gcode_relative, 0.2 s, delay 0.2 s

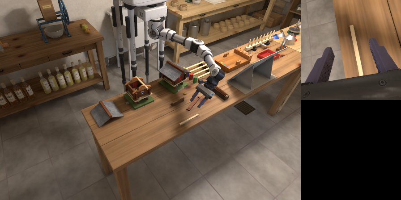R 905 -138 972, 0 -66 -75, -100 1 -1, 60. Base. Camera 1518 -877 1873, -61 39 -69, 54 84 0

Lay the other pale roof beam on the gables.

G91 G1 X0.1 Y-15.0 Z-17.8 A-0.1 B0.1 C-0.1 S27.7
